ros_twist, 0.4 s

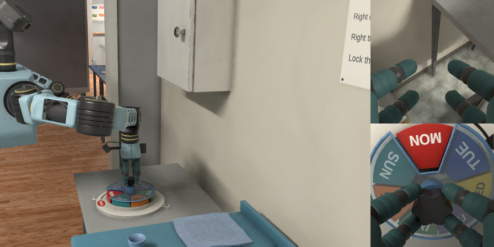R 375 -267 940, -1 0 -100, 32 95 0, 19, tips 19 -18 131, 19 17 130, -19 18 130, -19 -18 131. L 430 270 994, 51 -57 -64, -74 -67 0, 29, tips 19 23 131, 19 -23 131, -19 -22 131, -19 22 131. Base. Camera -174 -1473 1490, 52 82 -26, 85 -53 3

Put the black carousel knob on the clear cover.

right_twist: {linear: {x: 0.000, y: 0.000, z: 0.000}, angular: {x: 0.00, y: 0.00, z: 0.00}}
right_gripper: {position: 0.017}
right_thumb: {thumb_x: 0.001, thumb_y: -0.009, thumb_z: 0.001}
right_index: {index_x: -0.003, index_y: 0.011, index_z: 0.002}
right_middle: {middle_x: -0.003, middle_y: 0.014, middle_z: 0.004}
right_ring: {ring_x: -0.003, ring_y: -0.019, ring_z: 0.006}
left_twist: {linear: {x: 0.000, y: 0.000, z: 0.000}, angular: {x: 0.00, y: 0.00, z: 0.00}}
left_gripper: {position: 0.029}
left_thumb: {thumb_x: 0.000, thumb_y: 0.000, thumb_z: 0.000}
left_index: {index_x: 0.000, index_y: 0.000, index_z: 0.000}
left_middle: {middle_x: 0.000, middle_y: 0.000, middle_z: 0.000}
left_ring: {ring_x: 0.000, ring_y: 0.000, ring_z: 0.000}
cmd_vel: {linear: {x: 0.000, y: 0.000}, angular: {z: 0.000}}
